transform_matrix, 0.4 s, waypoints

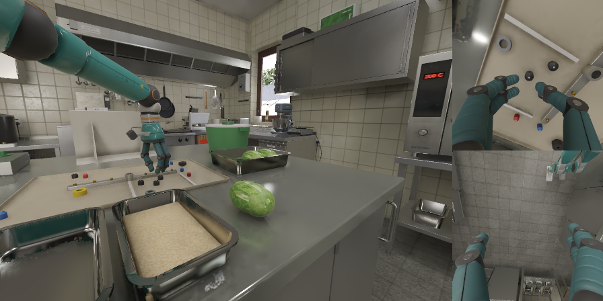R 385 -456 444, 0 0 -100, 0 100 0, 126, tips 0 -75 146, 12 74 147, -12 74 147. L 429 654 64, 1 -5 -100, -24 97 -6, 26, tips 0 21 144, 12 -22 146, -12 -21 146. Base. Head 45 10. Camera 174 66 228, 70 70 -17, 71 -71 0
right matrix: -1.000 0.000 -0.003 0.385 0.000 1.000 -0.001 -0.456 0.003 -0.001 -1.000 0.444; gripper: 0.126; thumb: 0.000 -0.075 0.146; index: 0.012 0.074 0.147; middle: -0.012 0.074 0.147
left matrix: -0.972 -0.236 0.012 0.429 -0.237 0.970 -0.054 0.654 0.001 -0.055 -0.998 0.064; gripper: 0.026; thumb: 0.000 0.021 0.144; index: 0.012 -0.022 0.146; middle: -0.012 -0.021 0.146
base: 0.000 0.000 0.000
head: 0.784 0.175

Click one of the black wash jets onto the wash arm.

right matrix: -1.000 0.000 -0.003 0.385 0.000 1.000 -0.002 -0.456 0.003 -0.002 -1.000 0.444
left matrix: -0.973 -0.230 0.019 0.428 -0.231 0.971 -0.058 0.656 -0.005 -0.061 -0.998 0.019; gripper: 0.031; thumb: 0.000 0.024 0.146; index: 0.012 -0.023 0.147; middle: -0.012 -0.024 0.147
